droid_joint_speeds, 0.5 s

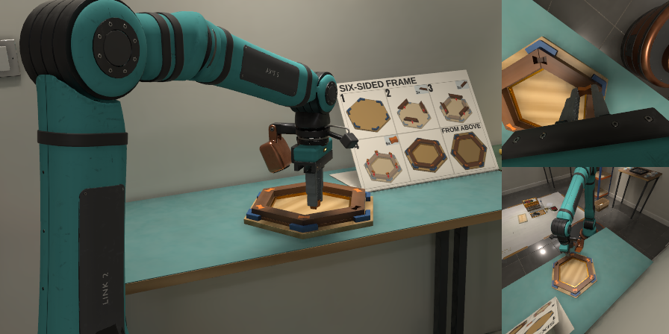R joints 42 4 105 0 72 -101, 526 -411 74, 0 1 -100, -86 51 0, 23. Camera -580 -197 455, 96 -7 -26, -9 -99 -6

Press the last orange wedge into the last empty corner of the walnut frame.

[0.10, 0.20, -0.22, 0.01, 0.02, 0.28, 1.00]
